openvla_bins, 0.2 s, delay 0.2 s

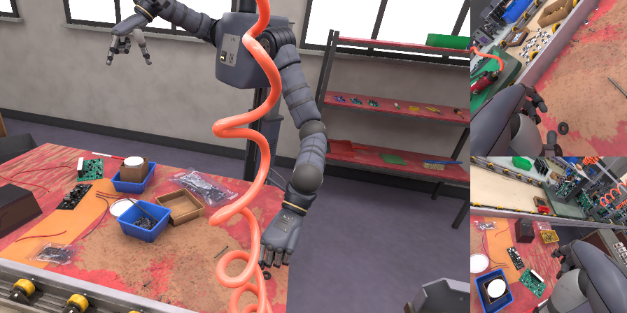R -324 -291 841, -8 89 45, -84 18 -51, 72, tips 15 -12 123, 15 105 124, 6 44 75, -10 40 66, -22 39 60. L 81 253 664, -8 89 45, 57 -33 75, 19, tips 17 -23 107, 17 -71 108, 6 -43 74, -10 -40 66, -22 -39 60. Camera 1330, 8 -89 -45

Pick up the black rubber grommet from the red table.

128 128 128 128 128 128 190 128 128 128 128 128 128 128 128 128 128 128 128 128 128 128 127 137 133 128 128 128 50 128 128 128 128 128 128 128 128 128 128 128 128 128 128 128
